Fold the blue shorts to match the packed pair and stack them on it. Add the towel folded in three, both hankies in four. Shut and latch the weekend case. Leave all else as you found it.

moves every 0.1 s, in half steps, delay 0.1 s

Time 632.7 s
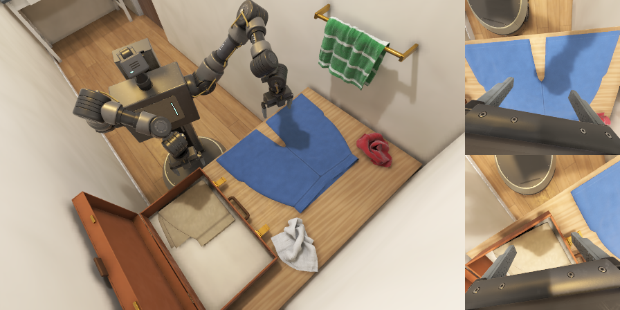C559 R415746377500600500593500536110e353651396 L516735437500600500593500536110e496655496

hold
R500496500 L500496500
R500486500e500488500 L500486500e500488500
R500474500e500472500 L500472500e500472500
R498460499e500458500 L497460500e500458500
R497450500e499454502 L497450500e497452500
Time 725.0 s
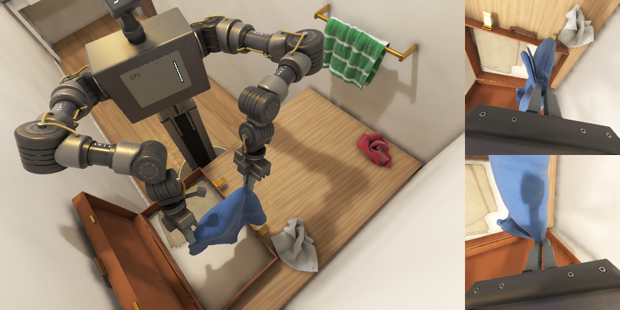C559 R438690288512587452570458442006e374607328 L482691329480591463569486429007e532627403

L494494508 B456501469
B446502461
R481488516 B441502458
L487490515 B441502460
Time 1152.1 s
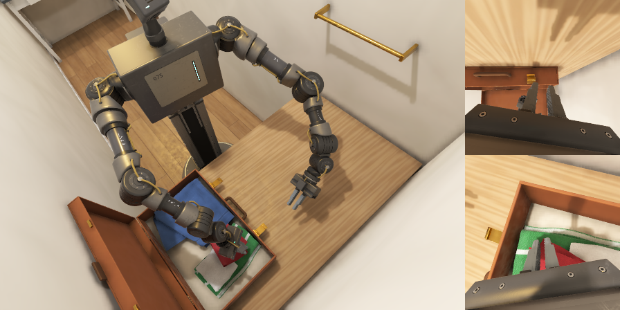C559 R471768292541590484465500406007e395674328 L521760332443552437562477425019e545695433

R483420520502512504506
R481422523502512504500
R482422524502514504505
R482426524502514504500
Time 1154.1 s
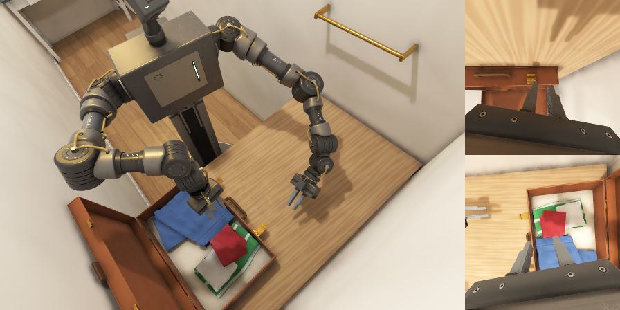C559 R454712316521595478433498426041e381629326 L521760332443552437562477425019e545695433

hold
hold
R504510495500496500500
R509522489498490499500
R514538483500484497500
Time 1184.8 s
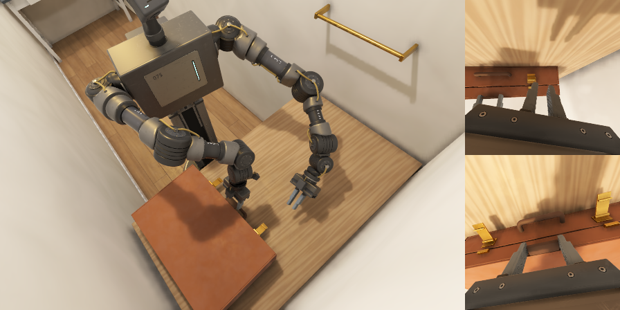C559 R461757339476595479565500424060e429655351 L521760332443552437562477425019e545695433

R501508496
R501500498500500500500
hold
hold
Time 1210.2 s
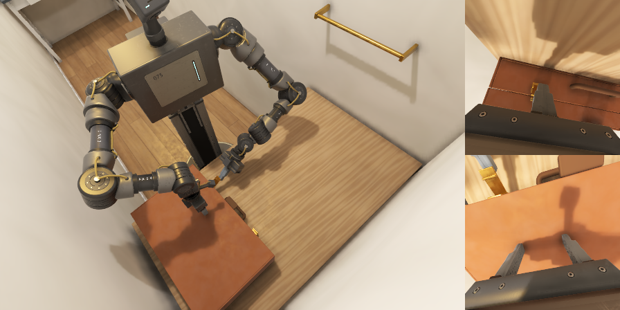C559 R425754336497600497563500423076e377656321 L444770372438558448564500423000e534722450

L494488498
L493488496
L494490495
L492490494
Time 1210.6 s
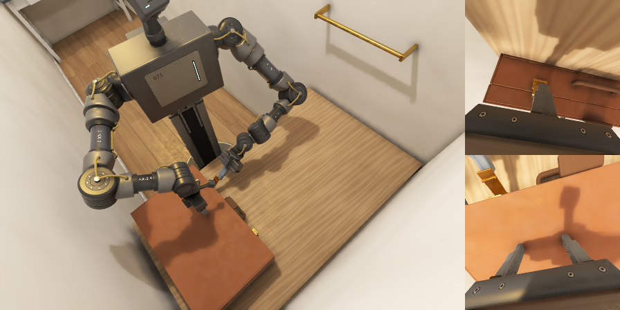C559 R425754336497600497563500423076e377656321 L443767372438558448564500423000e534721449

L492490494
L492490494
L492492494
L491492492
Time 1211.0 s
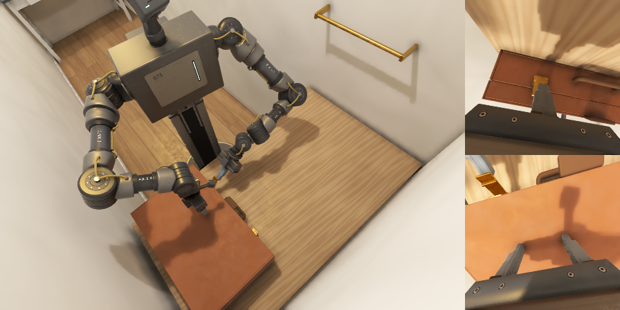C559 R425754336497600497563500423076e377656321 L442766371438558448564500423000e534721447

L491492492
L491494492
L491494492
L491492492
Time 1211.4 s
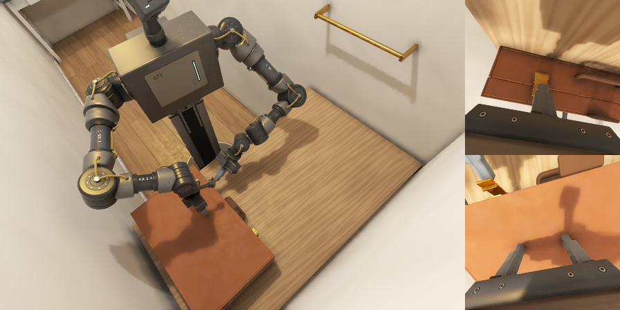C559 R425754336497600497563500423076e377656321 L440764369438558448564500423000e533721445

L491492492
L490494494
L491496492
L491496492
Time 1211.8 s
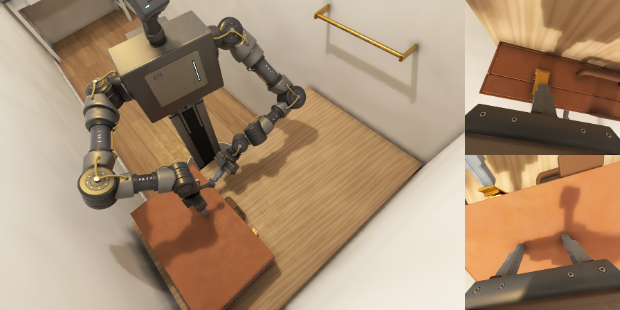C559 R425754336497600497563500423076e377656321 L438763368438558448564500423000e532721443

L489498491
L489498491
L486498488
L483496486
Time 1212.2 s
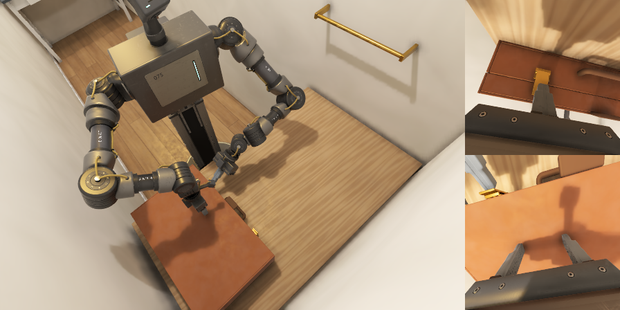C559 R425754336497600497563500423076e377656321 L438763367438559448564500423000e531721442

L480496483
L480496483
R494524508 L479498485
hold
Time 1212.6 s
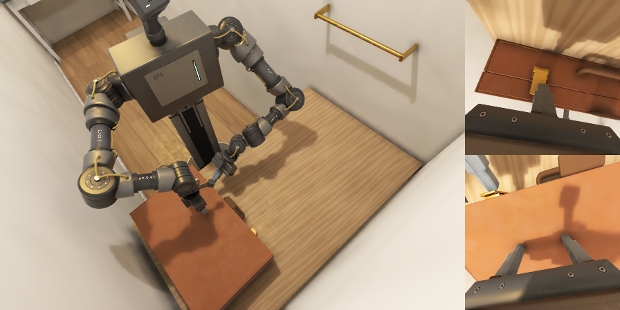C559 R424754336496600496564500423077e377656321 L436762366438559448564500423000e530721440

hold
R503526505
hold
L489498491
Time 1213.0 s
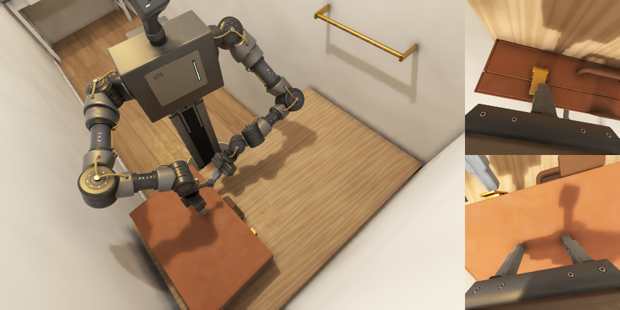C559 R424754336496600496564500423077e377656321 L436762366438559448564500423000e530721440

L495498496
L502500501
R503524505 L512502508
R505520504 L521502515
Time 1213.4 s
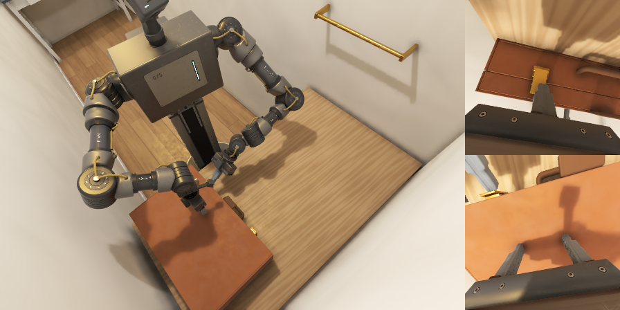C559 R424754336496600497564500423077e377656321 L436762366438559448564500423000e530721441

R505514504 L528500519500500500510e523490522
R505510504 L525496516500498500507e523488519
R505508504 L525490514500498500515
R505500504 L532482514500496500500
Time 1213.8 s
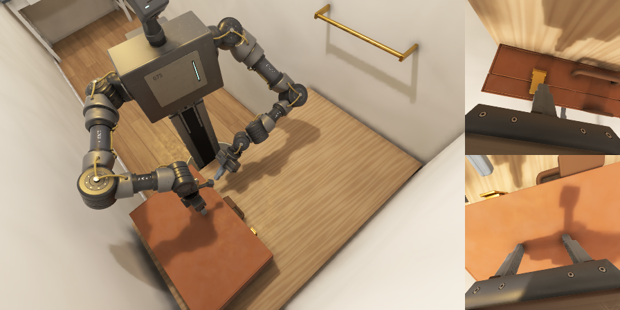C559 R424754336496600497564500423078e377655321 L441762370438559447565500424004e534719445

R506492502500500497503 L543474518500496500525
R506480500 L552470523499494502500
R504472498 L557466525499492502518
R503466500498502499500 L559466526500492500500
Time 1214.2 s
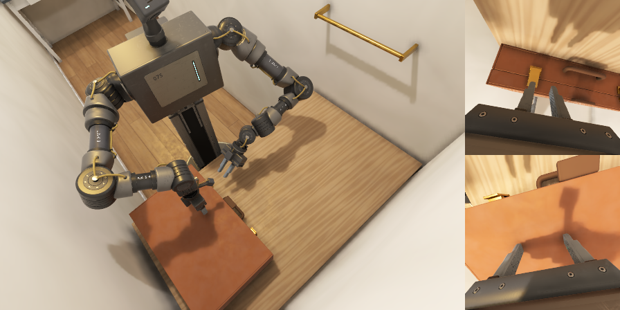C559 R425752336497600497564499423081e377654321 L450756373440558445567500426036e540715450

R504462498 L560464525500492500512
R507456495 L560466525500494500500
R510454495500500497505 L561466523501494498511
R512448495500502497500 L561468523501494498500
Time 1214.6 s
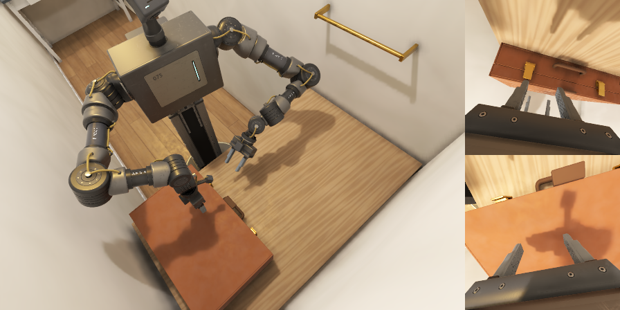C559 R426744336498600496564498423086e376649321 L462749378443558442571500430062e548708460

R514444493500502497500e499446507 L560468525503492500511
R516436490498502499500e502438510 L560468525503494500500
R518432489498502499504e504434514 L561466523501494498509
R518436491e504444514 L556472521501494498500
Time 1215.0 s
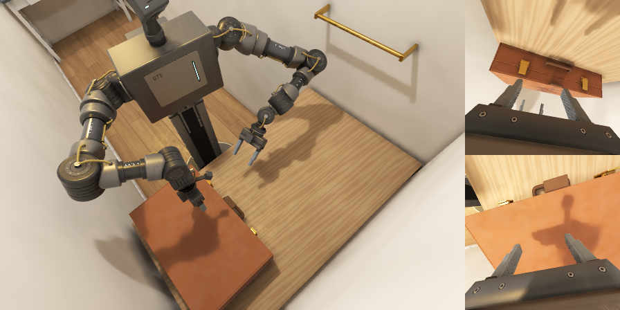C559 R429732334500600495563497422090e376639322 L474742383446560441574501433084e555699468

R516442490500500497500 L548474517501494498504
R512456492 L536482513501496498500
R508470494 L523488509
R504484495500502500500 L512494505
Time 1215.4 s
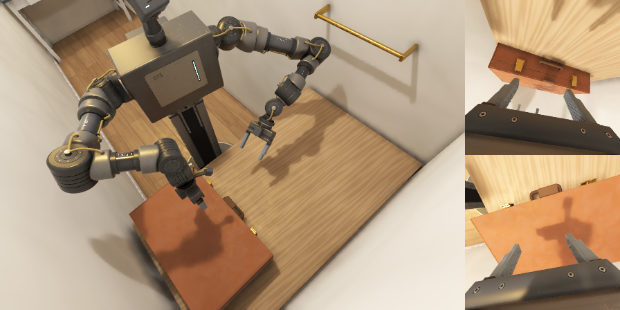C559 R432722333501600495562496422090e376630324 L483738386449560439577500436090e559691476

hold
hold
hold
hold
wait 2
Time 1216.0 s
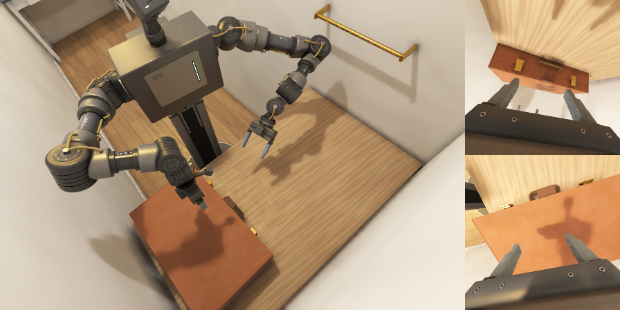C559 R432720332501600495562496421090e376629325 L484737387449561439577500436090e559690478

L499502502
hold
hold
hold
hold
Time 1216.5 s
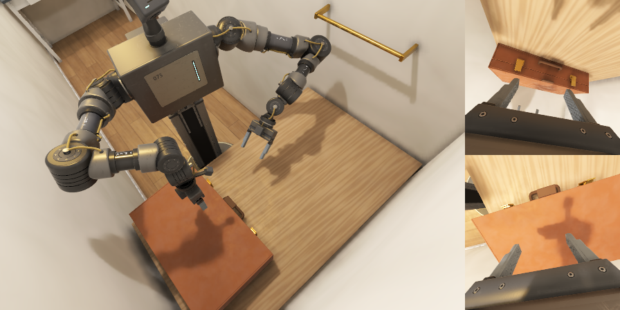C559 R432720332501600495562496421090e376629325 L484737387449561439577500436090e559690478

hold
hold
hold
hold
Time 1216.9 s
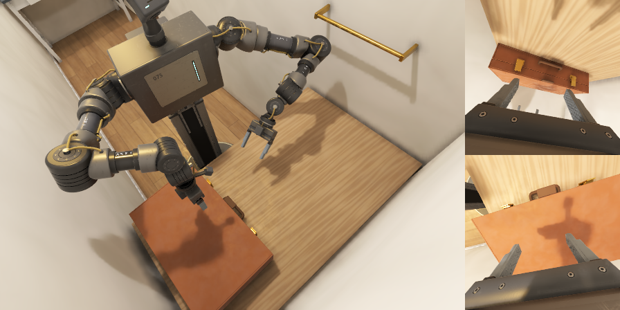C559 R432720332501600495562496421090e376629325 L484737387449561439577500436090e559690478

hold
hold
hold
hold
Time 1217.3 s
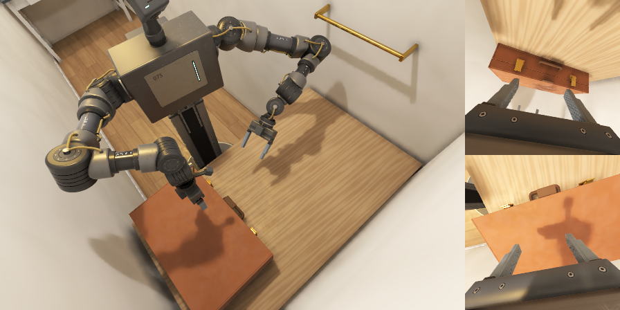C559 R432720332501600495562496421090e376629325 L484737387449561439577500436090e559690478

done
